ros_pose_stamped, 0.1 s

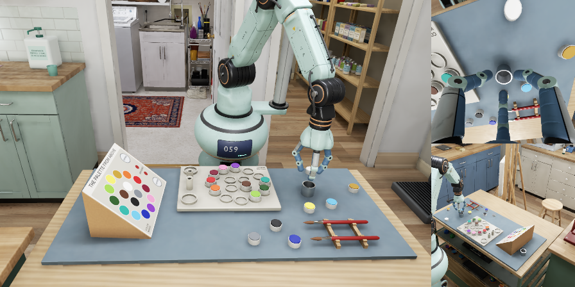R 421 185 89, 1 -1 -100, 71 70 0, 44, tips 0 -30 147, 26 15 147, -26 15 147. Base. Camera 1213 -171 591, -89 7 -45, 6 100 3
pose: {position: {x: 0.4207, y: 0.1854, z: 0.0893}, orientation: {x: 0.385, y: 0.923, z: -0.002, w: 0.004}}
gripper: {position: 0.0438}
thumb: {thumb_x: 0.0000, thumb_y: -0.0300, thumb_z: 0.1469}
index: {index_x: 0.0258, index_y: 0.0150, index_z: 0.1467}
middle: {middle_x: -0.0258, middle_y: 0.0152, middle_z: 0.1469}
base: {forward: 0.0000, left: 0.0000, turn_left: 0.000}

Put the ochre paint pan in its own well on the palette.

pose: {position: {x: 0.4207, y: 0.2413, z: 0.0847}, orientation: {x: 0.373, y: 0.928, z: 0.002, w: 0.002}}
thumb: {thumb_x: 0.0000, thumb_y: -0.0305, thumb_z: 0.1469}
index: {index_x: 0.0264, index_y: 0.0150, index_z: 0.1466}
middle: {middle_x: -0.0264, middle_y: 0.0151, middle_z: 0.1469}
base: {forward: -0.0001, left: -0.0002, turn_left: 0.000}
